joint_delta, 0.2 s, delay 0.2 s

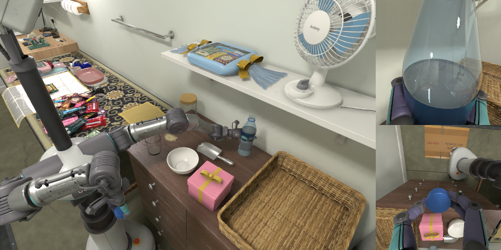R joints 129 -1 81 57 -51 -103 -129, 326 29 273, 0 -1 -100, -99 -15 0, 25, tips 0 -19 96, 8 17 96, -8 17 97. L joints 123 50 -40 60 153 -49 -58, 349 671 171, 77 63 2, 63 -77 1, 30, tips 0 22 94, 8 -20 95, -8 -20 95. Torso joints 227. Camera 665 -44 807, -56 54 -63, 69 72 0

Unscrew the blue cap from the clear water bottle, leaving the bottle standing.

R501500501498501498499485t500523490i500480492m500480492 L396575663393488549436485t500473490i500524490m500523492 T499
